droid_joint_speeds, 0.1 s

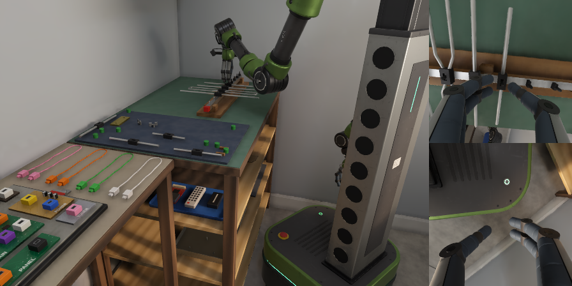R joints 0 -22 57 0 -69 0, 102 -221 415, 12 0 -99, 99 0 12, 30, tips 0 -24 146, 12 23 147, -12 23 147. L joints -6 19 103 28 -92 141, 587 119 887, 0 1 -100, 59 -81 -1, 24, tips 0 21 145, 12 -20 146, -12 -20 146. Torso joints 566. Base. Camera -591 1076 1260, 73 -54 -42, -60 -80 0

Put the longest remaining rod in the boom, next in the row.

[-0.01, 0.00, 0.00, 0.00, 0.00, 0.01, 0.76, 0.000, 0.000, 0.000, 0.000, 0.000, 0.000, 0.000, 0.000, 0.000, 0.41, -0.02, 0.24, 0.04, -0.24, 0.15, 0.58, 0.000, 0.080, 0.000, 0.000, -0.085, 0.000, 0.000, -0.085, 0.000, 0.000, 0.000, 0.000, 0.00]
